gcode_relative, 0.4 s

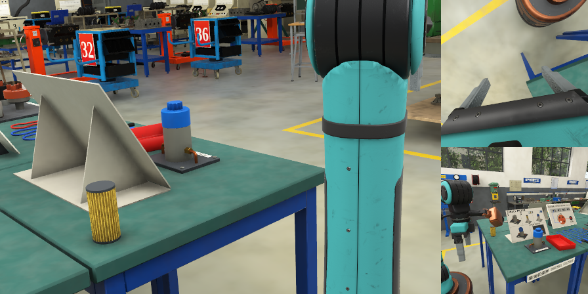R 396 -410 211, 0 0 -100, 0 100 0, 110. Base. Camera -381 436 423, 84 -47 -28, -50 -87 -6

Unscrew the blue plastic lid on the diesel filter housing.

G91 G1 X0.8 Y-0.2 Z-0.4
M100 (base) 84.3 -60.8 8.8
